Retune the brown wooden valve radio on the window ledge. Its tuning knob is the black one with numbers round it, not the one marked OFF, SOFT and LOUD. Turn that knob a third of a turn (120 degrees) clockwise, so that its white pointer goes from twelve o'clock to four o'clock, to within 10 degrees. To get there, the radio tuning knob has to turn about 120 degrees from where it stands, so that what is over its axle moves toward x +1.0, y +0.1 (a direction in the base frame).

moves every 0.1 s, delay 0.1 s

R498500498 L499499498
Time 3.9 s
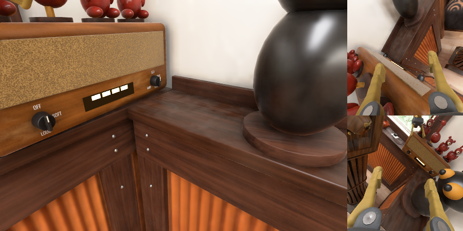C527 R556490279413539529518471594100e589422199 L446499323575556534515536408100e442407285

L502499498500501500500e518505509
L509499497499502499460e528509514
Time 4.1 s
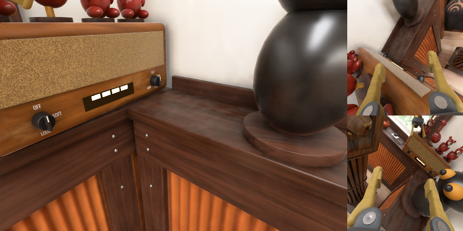C527 R556490279413539529518471594100e589422199 L446499323575557534515536408100e443407285

L525500497498504497460e538511514
L544501498497506494460e542510510
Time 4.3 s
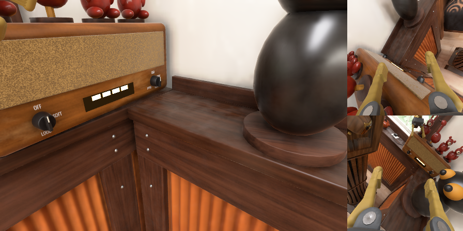C527 R556490279413539529518471594100e589422199 L448499323576556533514536408081e445407286

R500499498 L558504500498506493477e543510506
L564506504499506492500e542510505
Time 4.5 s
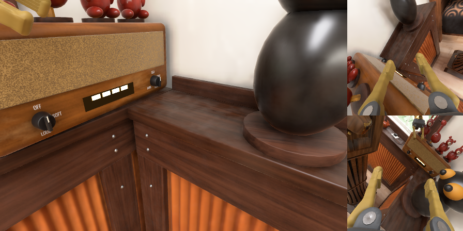C527 R556490279413539529518471594100e589422199 L455499323579554529512534407048e449408287

L564510510502503493500e540513508
L562513518505501494500e538517512
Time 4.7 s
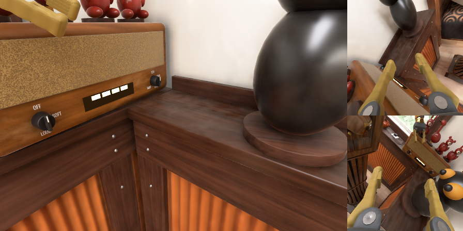C527 R556490279413539529518471594100e589422199 L466500324582551527510533406048e455409287

L558517527508497495500e538520515
L553521535510494497500e538525518
